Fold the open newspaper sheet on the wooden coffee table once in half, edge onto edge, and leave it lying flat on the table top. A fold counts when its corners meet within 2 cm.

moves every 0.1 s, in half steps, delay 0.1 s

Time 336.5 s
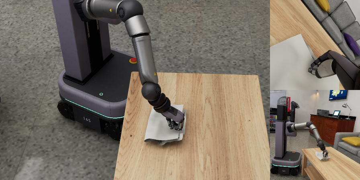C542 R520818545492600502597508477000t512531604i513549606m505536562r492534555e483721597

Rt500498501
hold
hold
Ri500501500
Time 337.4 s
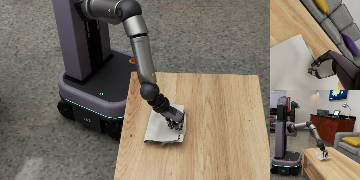C542 R520817545500600500597500477002t512529605i513551606m505536562r492534555e478719594

R498482498492500469500i500499500
R502488494495500480500
R507494490t500501500
R509498488500500498500
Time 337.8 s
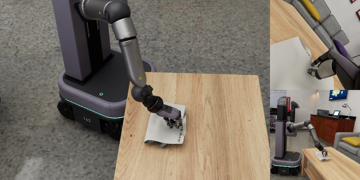C542 R521815545515599496596484477003t512528605i513550606m505536562r492534555e471718590

R508502492502500508500
R506506496503500516500
R506508498505500522500
R504510498506500526500
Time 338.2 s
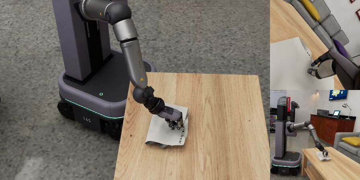C542 R522816543511599497597489477002t512529605i513550606m505536562r492534555e475719592

R506508498506500528500
R506506498506500528500
R504504500505500522500
hold
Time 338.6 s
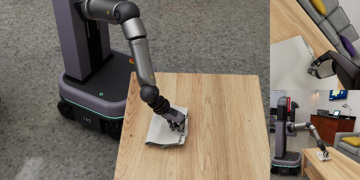C542 R522818543494600502597506477002t512529605i513550606m505536562r492534555e483723596

hold
Rt501501500
hold
hold
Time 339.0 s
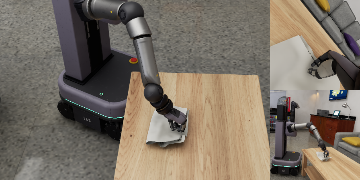C542 R522818543492600502597509477002t513529605i513550606m505536562r492534555e484723597

hold
R500500500497502486500t500493499i499507499
R502500500494502472500t500482499i500518499
R502498500490500461500t500479499i500521499e429484452
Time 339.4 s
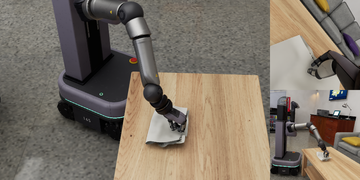C542 R522818543498600501597502477009t513524604i513554604m505536562r492534555e481722595

R502496502489500457500t500480499i500520499
R502496502490500463500t500486499i500513499
R502494500492500469500t500491499i500500501
R504496500495500478500t500501501i500494501
